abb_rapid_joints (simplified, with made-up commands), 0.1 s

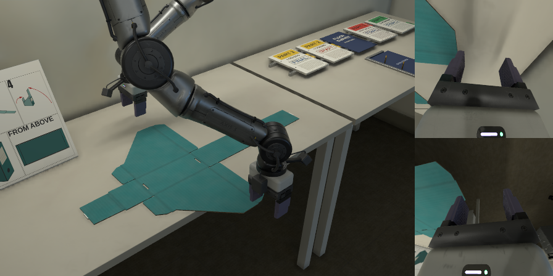R joints 20 3 -61 50 21 -59 -38, 377 -39 60, 3 0 -100, 100 -6 3, 70. L joints -30 5 -83 59 -33 -55 9, -229 -2 61, -4 0 -100, -100 7 4, 70. Torso joints 661. Base. Camera 849 -696 781, -60 57 -56, 69 72 0
T_ROB_R: MoveAbsJ [20.2,3.1,-60.8,50.4,20.6,-59.0,-38.4], v10, fine, tool0;
T_ROB_R: g_MoveTo 70.0;
T_ROB_L: MoveAbsJ [-29.6,5.5,-82.8,58.9,-33.2,-54.7,8.5], v10, fine, tool0;
T_ROB_L: g_MoveTo 69.9;
Set_torso [660.7];
Set_base [0.0,0.0,0.0];

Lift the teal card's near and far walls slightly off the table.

T_ROB_L: MoveAbsJ [-30.1,5.1,-82.8,57.9,-34.1,-54.5,9.9], v60, fine, tool0;
T_ROB_L: g_MoveTo 69.4;
Set_base [0.0,-0.1,0.0];
